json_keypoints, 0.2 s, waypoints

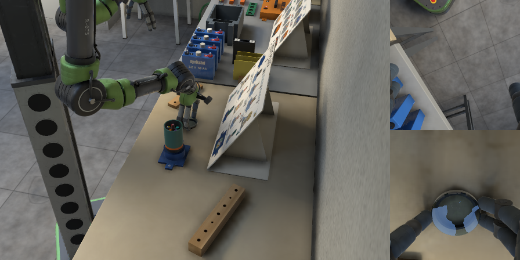R 348 -59 869, 0 0 -100, -65 -76 0, 53, tips 0 -35 145, 12 35 147, -12 35 147. L 272 421 1042, 0 0 -100, -51 86 0, 126, tips 0 75 145, 12 -74 147, -12 -74 147. Base. Camera 35 -1206 1802, 22 74 -64, 96 -28 0
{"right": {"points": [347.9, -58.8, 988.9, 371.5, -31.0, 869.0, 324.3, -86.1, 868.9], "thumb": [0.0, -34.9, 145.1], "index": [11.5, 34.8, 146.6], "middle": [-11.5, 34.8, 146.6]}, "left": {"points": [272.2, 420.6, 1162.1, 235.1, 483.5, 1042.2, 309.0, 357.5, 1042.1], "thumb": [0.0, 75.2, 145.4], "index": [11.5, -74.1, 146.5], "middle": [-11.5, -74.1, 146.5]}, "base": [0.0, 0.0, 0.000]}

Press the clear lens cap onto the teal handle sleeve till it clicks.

{"right": {"points": [347.7, -58.3, 997.5, 366.1, -36.5, 877.6, 329.2, -79.5, 877.5], "thumb": [0.0, -22.2, 142.5], "index": [11.5, 25.3, 144.8], "middle": [-11.5, 25.2, 144.9]}, "left": {"points": [272.4, 420.4, 1162.1, 235.2, 483.5, 1042.2, 309.2, 357.5, 1042.1]}, "base": [0.2, 0.0, 0.000]}
